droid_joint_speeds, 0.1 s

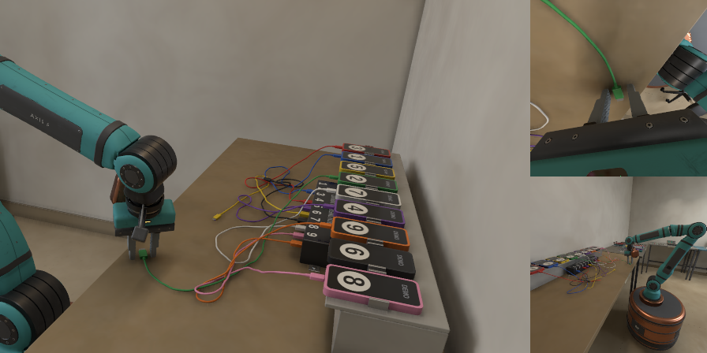R joints 18 -27 136 12 80 -131, 328 -39 16, -9 24 -97, -94 -33 0, 30. Camera 495 -807 513, 8 92 -37, 99 -5 10

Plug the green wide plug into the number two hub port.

[0.02, -0.04, 0.02, 0.05, -0.03, -0.04, 1.00]
